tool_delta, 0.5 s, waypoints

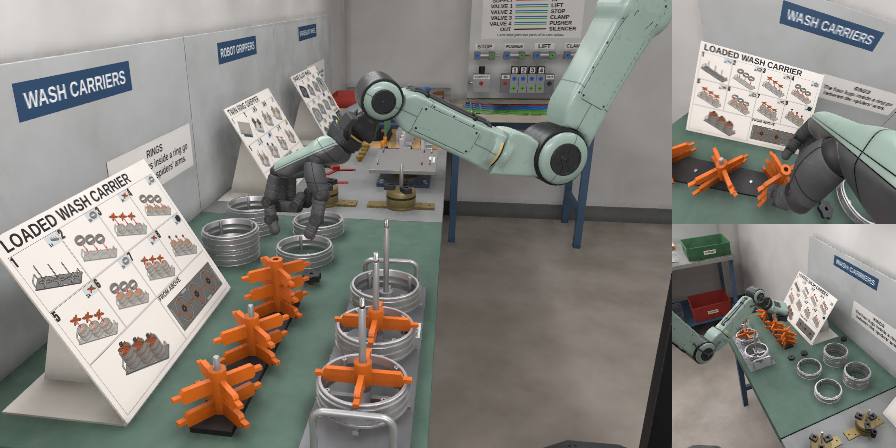R -81 363 970, -12 94 -32, -92 1 39, 28, tips 19 23 149, 20 89 150, 8 52 89, -13 48 80. Base. Camera 543, -1 35 94, 100 2 0

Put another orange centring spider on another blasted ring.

R472544535504500486501t500501500i500499500m500500500r500500500 B500500500
